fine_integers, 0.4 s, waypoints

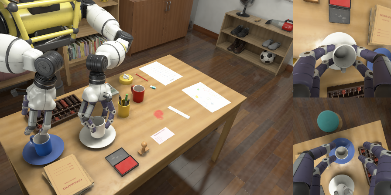R 791 -437 200, -15 -30 -94, -95 30 6, 104, tips 30 -36 235, 29 93 234, -29 81 235, -29 -36 235. L 873 -150 90, 25 -21 -95, -3 -98 21, 58, tips 30 45 233, 29 -38 234, -29 -37 234, -29 37 234. Camera 1669 -660 1020, -53 59 -61, 69 72 9
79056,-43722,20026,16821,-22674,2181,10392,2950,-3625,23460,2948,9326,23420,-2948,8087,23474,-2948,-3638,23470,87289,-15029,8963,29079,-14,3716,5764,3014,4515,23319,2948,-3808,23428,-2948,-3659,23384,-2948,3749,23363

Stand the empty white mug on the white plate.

79054,-43711,20031,16797,-22692,2169,10411,2950,-3624,23466,2948,9313,23418,-2948,8060,23403,-2948,-3628,23476,87329,-14979,8661,29048,-28,3612,4302,2951,2329,22709,2948,-198,22030,-2948,-347,22128,-2948,379,22124
